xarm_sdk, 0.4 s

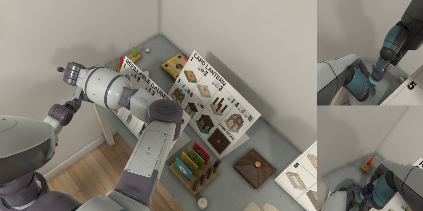R 588 359 104, 2 -1 -100, 100 0 2, 27, tips 22 26 153, 22 91 154, 9 55 84. L 580 363 33, 71 -49 -50, -57 -82 -1, 15, tips 23 -34 153, 24 -83 155, 9 -56 79. Base. Camera 74 -327 1191, 44 29 -85, 55 -83 0
right.set_servo_cartesian([588.1, 359.3, 104.0, 178.8, 0.3, 89.8])
right.set_gripper_position(191)
right.move_thumb(21.6, 25.7, 153.0)
right.move_index(21.8, 90.7, 154.5)
right.move_middle(8.7, 54.8, 84.0)
left.set_servo_cartesian([580.2, 363.4, 33.5, -179.4, -59.8, -35.3])
left.set_gripper_position(108)
left.move_thumb(22.6, -33.9, 152.9)
left.move_index(23.6, -82.9, 154.5)
left.move_middle(8.5, -56.0, 78.6)
base.move(0.0, 0.0, 0.0)

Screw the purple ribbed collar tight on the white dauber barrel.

right.set_servo_cartesian([588.5, 358.4, 102.7, 179.6, -0.4, 134.7])
right.set_gripper_position(196)
right.move_thumb(21.5, 24.8, 153.0)
right.move_index(21.5, 91.7, 154.4)
right.move_middle(8.7, 54.0, 92.3)
left.set_servo_cartesian([580.6, 363.5, 32.6, -179.5, -59.8, -35.2])
left.set_gripper_position(0)
left.move_thumb(24.5, -55.8, 146.7)
left.move_index(26.9, -59.2, 147.3)
left.move_middle(8.6, -55.2, 79.2)
base.move(0.1, 0.0, 0.0)
